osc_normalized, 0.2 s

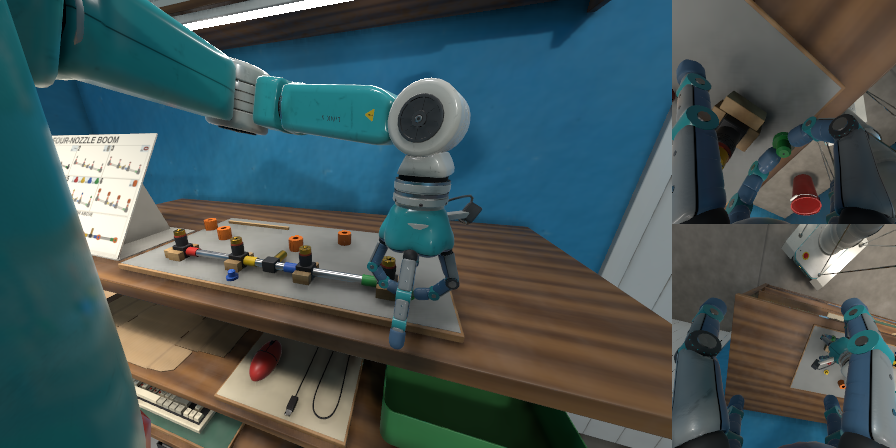R 418 -21 360, 0 0 -100, 0 100 0, 126, tips 0 -73 123, 72 0 123, 0 72 123, -72 0 123. L 385 189 45, 0 1 -100, 39 -92 -1, 15, tips 0 14 111, 87 0 116, 0 -14 111, -82 0 119. Base. Head 47 19. Camera 141 68 235, 64 69 -33, 73 -68 0

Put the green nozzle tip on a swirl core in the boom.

[0.000, 0.000, 0.000, 0.000, 0.000, 0.000, -1.00, 0.000, 0.000, 0.000, 0.000, 0.000, 0.000, 0.000, 0.000, 0.000, 0.000, 0.000, 0.000, 0.039, 0.098, 0.186, 0.000, 0.000, 0.000, 0.99, 0.000, 0.000, 0.000, 0.000, 0.000, 0.000, 0.000, 0.000, 0.000, 0.000, 0.000, 0.000, 0.000, 0.000, 0.000, 0.000, 0.000]
